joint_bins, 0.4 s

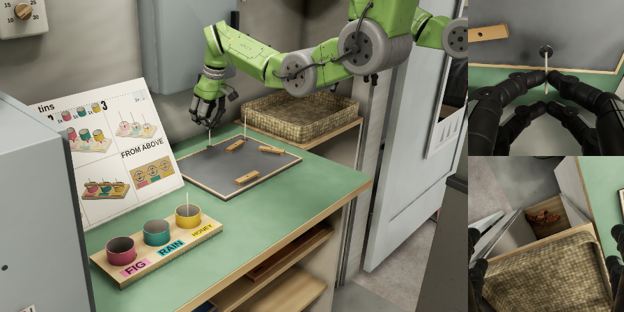R joints -8 -40 92 57 126 140 55, 427 -151 208, 0 0 -100, 20 98 0, 126, tips 18 -74 147, 18 74 147, -18 74 147, -18 -74 147. L joints 4 5 44 51 31 -105 -49, 604 244 113, 21 5 -98, -22 98 0, 0, tips 18 8 146, 18 -8 147, -18 -6 146, -18 8 147. Torso joints 810. Base. Camera -443 909 624, 72 -53 -45, -59 -81 1

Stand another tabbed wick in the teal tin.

128 129 128 128 128 128 128 255 128 128 128 128 128 128 128 128 128 128 128 128 160 85 160 161 151 97 112 0 128 128 128 128 128 128 128 128 128 128 128 128 128 128 128 128
